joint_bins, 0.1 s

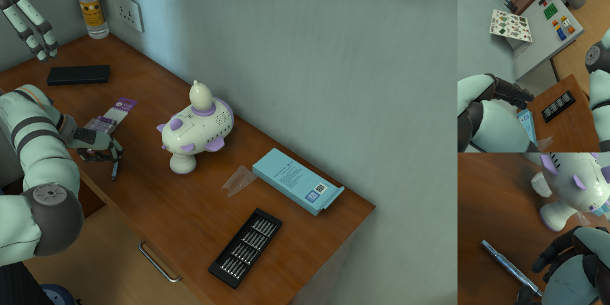R joints 76 9 -80 91 73 -124 161, 444 83 28, 2 6 -100, 93 -36 0, 10, tips 15 24 91, 14 56 92, 6 37 62. L joints 118 55 -64 119 120 -82 68, 390 -16 388, 0 0 -100, -61 79 0, 81, tips 13 10 103, 18 -89 104, 3 -89 105. Torso joints 203. Base. Camera 449 -553 678, 28 62 -73, 91 -42 -1

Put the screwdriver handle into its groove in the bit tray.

128 127 127 121 122 137 121 31 128 128 128 128 128 128 128 128 128 128 128 128 128 128 128 128 255 128 128 128 128 128 128 128 128 128 128 128 128 128
